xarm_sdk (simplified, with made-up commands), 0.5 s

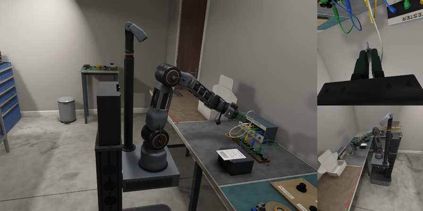R 552 8 175, 83 -41 -37, 45 89 1, 10. Base. Camera -145 -886 598, 22 91 -35, 98 -21 6
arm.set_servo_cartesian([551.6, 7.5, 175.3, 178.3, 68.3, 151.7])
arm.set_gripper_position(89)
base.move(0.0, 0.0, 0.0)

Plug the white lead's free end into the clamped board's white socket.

arm.set_servo_cartesian([586.2, -79.0, 121.0, 179.9, 75.6, 158.3])
arm.set_gripper_position(2)
base.move(0.1, 0.0, 0.0)
